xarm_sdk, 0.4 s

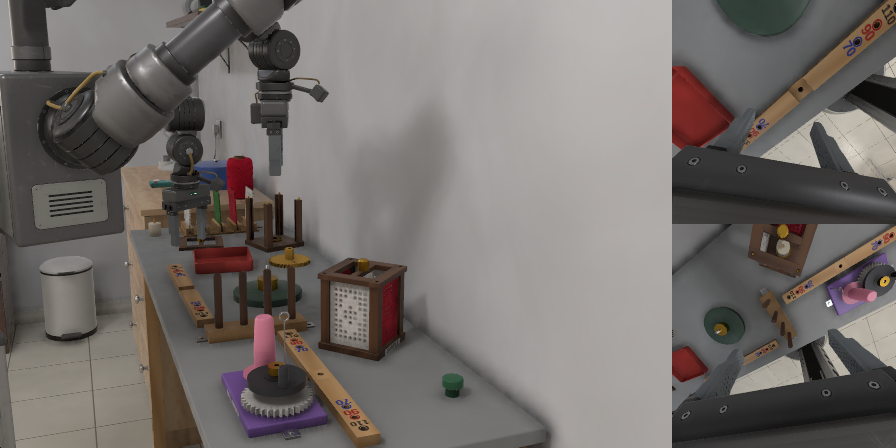R 417 -211 348, 0 0 -100, -56 -83 0, 110. L 407 166 131, 0 0 -100, -95 -31 0, 72. Base. Camera -291 -1338 541, 59 78 -23, 80 -60 0
right.set_servo_cartesian([417.3, -210.8, 347.6, -180.0, -0.1, -34.2])
right.set_gripper_position(850)
left.set_servo_cartesian([407.4, 165.5, 131.3, 179.9, -0.1, -71.9])
left.set_gripper_position(559)
base.move(0.0, 0.0, 0.0)

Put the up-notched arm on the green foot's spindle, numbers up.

right.set_servo_cartesian([416.7, -211.4, 348.0, -179.9, -0.1, -34.2])
left.set_servo_cartesian([402.4, 155.2, 124.1, 180.0, 0.0, -76.7])
left.set_gripper_position(405)
base.move(0.2, 0.0, 0.0)
